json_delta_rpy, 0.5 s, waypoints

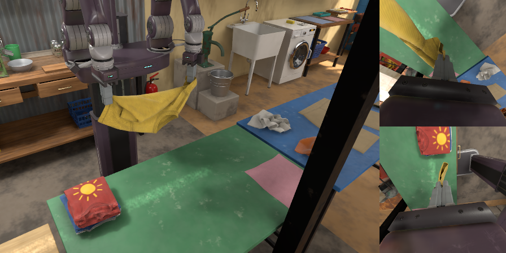R 348 -204 1249, 0 0 -100, -100 -5 0, 5. L 347 165 1251, 1 0 -100, -50 87 0, 3. Base. Camera 1185 -501 1709, -65 53 -55, 60 80 6

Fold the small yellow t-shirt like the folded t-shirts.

{"right": {"position": {"x": 1.6, "y": -9.6, "z": -8.2}, "rotation": {"roll": -0.3, "pitch": -0.1, "yaw": 1.0}, "grip": 0.02}, "left": {"position": {"x": 1.5, "y": -0.5, "z": -9.0}, "rotation": {"roll": 0.0, "pitch": -0.2, "yaw": -0.3}, "grip": 0.00}, "base": {"forward": 0.0, "left": -0.1, "turn_left": 0.0}}
